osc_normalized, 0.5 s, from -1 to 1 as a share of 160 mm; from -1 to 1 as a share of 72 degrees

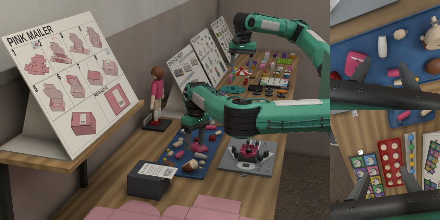R 436 -386 253, -1 0 -100, 98 -18 -1, 64. L 608 3 58, 0 -1 -100, 63 78 -1, 60. Base. Camera 538 1589 773, 11 -93 -34, -99 -12 1

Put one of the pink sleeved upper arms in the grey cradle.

[0.000, 0.000, 0.000, 0.000, 0.000, 0.000, -0.16, 0.341, 0.021, -0.040, 0.001, 0.000, 0.226, -0.08, 0.000, 0.000, 0.000]
